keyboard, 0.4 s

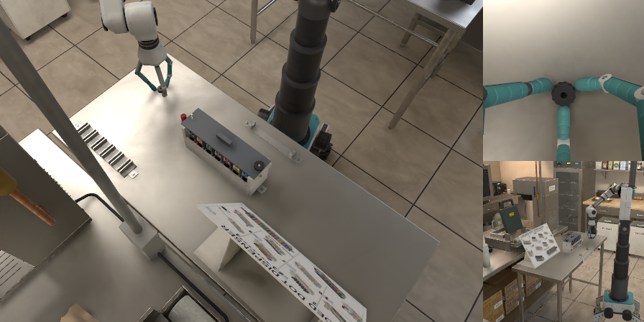R -257 986 816, 0 100 0, 100 0 -9, 31, tips 0 -22 199, 19 11 199, -19 11 200. Base. Camera 998, 1 88 48, 100 -1 0

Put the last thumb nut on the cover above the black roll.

> x22 thumb 0 5 -1 index -6 -4 -2 middle 5 -3 -2
